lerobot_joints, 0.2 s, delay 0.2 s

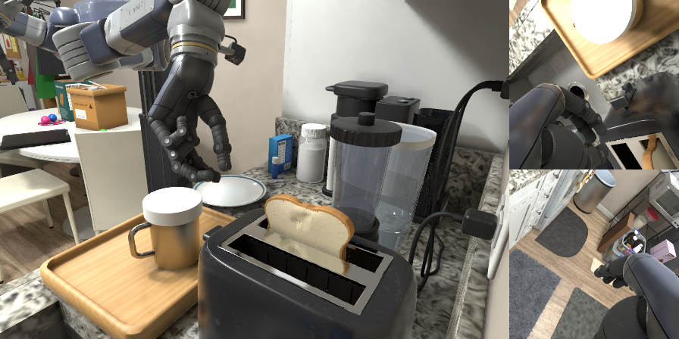R joints 4 114 -80 95 -102 99 -90, 423 66 302, 0 0 -100, 100 0 0, 96, tips 15 -12 123, 21 106 124, 4 106 125, -13 107 122, -28 104 102. L joints 36 93 71 53 121 92 14, 391 744 247, 18 76 -62, -37 64 67, 8, tips 15 -36 124, 24 -59 125, 6 -59 125, -10 -40 66, -22 -39 60. Torso joints 658. Camera 677 1014 400, -75 -55 -37, -60 80 2
{"right_j1.pos": 3.7, "right_j2.pos": 114.3, "right_j3.pos": -79.9, "right_j4.pos": 95.5, "right_j5.pos": -102.0, "right_j6.pos": 98.8, "right_j7.pos": -89.8, "right_grip.pos": 100, "right_thumb_x.pos": 14.9, "right_thumb_y.pos": -12.0, "right_thumb_z.pos": 123.1, "right_index_x.pos": 21.1, "right_index_y.pos": 105.6, "right_index_z.pos": 124.2, "right_middle_x.pos": 3.9, "right_middle_y.pos": 106.3, "right_middle_z.pos": 125.3, "right_ring_x.pos": -12.6, "right_ring_y.pos": 106.7, "right_ring_z.pos": 121.6, "right_little_x.pos": -28.2, "right_little_y.pos": 104.3, "right_little_z.pos": 102.2, "left_j1.pos": 36.2, "left_j2.pos": 92.7, "left_j3.pos": 70.8, "left_j4.pos": 53.0, "left_j5.pos": 120.9, "left_j6.pos": 92.1, "left_j7.pos": 14.5, "left_grip.pos": 8, "left_thumb_x.pos": 15.2, "left_thumb_y.pos": -36.2, "left_thumb_z.pos": 124.2, "left_index_x.pos": 23.8, "left_index_y.pos": -58.7, "left_index_z.pos": 125.2, "left_middle_x.pos": 6.0, "left_middle_y.pos": -58.8, "left_middle_z.pos": 125.0, "left_ring_x.pos": -10.0, "left_ring_y.pos": -40.1, "left_ring_z.pos": 65.9, "left_little_x.pos": -21.6, "left_little_y.pos": -39.5, "left_little_z.pos": 59.6, "t1.pos": 657.7}

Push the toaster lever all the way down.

{"right_j1.pos": 3.7, "right_j2.pos": 114.3, "right_j3.pos": -79.9, "right_j4.pos": 95.4, "right_j5.pos": -102.0, "right_j6.pos": 98.8, "right_j7.pos": -89.8, "right_grip.pos": 100, "right_thumb_x.pos": 14.9, "right_thumb_y.pos": -12.0, "right_thumb_z.pos": 123.1, "right_index_x.pos": 21.1, "right_index_y.pos": 105.6, "right_index_z.pos": 124.2, "right_middle_x.pos": 3.9, "right_middle_y.pos": 106.3, "right_middle_z.pos": 125.3, "right_ring_x.pos": -12.6, "right_ring_y.pos": 106.7, "right_ring_z.pos": 121.6, "right_little_x.pos": -28.2, "right_little_y.pos": 104.3, "right_little_z.pos": 102.2, "left_j1.pos": 34.3, "left_j2.pos": 91.6, "left_j3.pos": 66.1, "left_j4.pos": 51.1, "left_j5.pos": 116.1, "left_j6.pos": 96.1, "left_j7.pos": 5.1, "left_grip.pos": 3, "left_thumb_x.pos": 15.3, "left_thumb_y.pos": -37.0, "left_thumb_z.pos": 123.8, "left_index_x.pos": 23.8, "left_index_y.pos": -55.6, "left_index_z.pos": 125.2, "left_middle_x.pos": 6.0, "left_middle_y.pos": -56.6, "left_middle_z.pos": 124.9, "left_ring_x.pos": -10.0, "left_ring_y.pos": -40.1, "left_ring_z.pos": 65.8, "left_little_x.pos": -21.7, "left_little_y.pos": -39.3, "left_little_z.pos": 58.9, "t1.pos": 657.7}
